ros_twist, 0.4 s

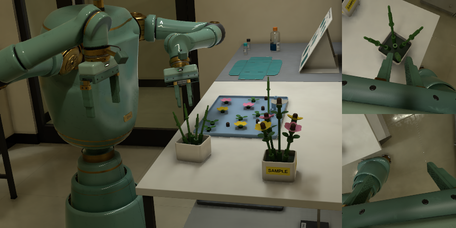R 361 -441 1083, 0 0 -100, 0 -100 0, 110. L 413 -56 968, 29 -51 -81, -92 -37 -10, 25. Base. Camera 1047 -1427 1457, -42 84 -33, 90 42 -8

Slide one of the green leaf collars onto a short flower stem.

right_twist: {linear: {x: 0.000, y: 0.000, z: 0.000}, angular: {x: 0.00, y: 0.00, z: 0.00}}
right_gripper: {position: 0.110}
left_twist: {linear: {x: -0.007, y: 0.153, z: -0.004}, angular: {x: 0.08, y: 0.08, z: -0.14}}
left_gripper: {position: 0.052}
cmd_vel: {linear: {x: 0.000, y: 0.000}, angular: {z: 0.000}}
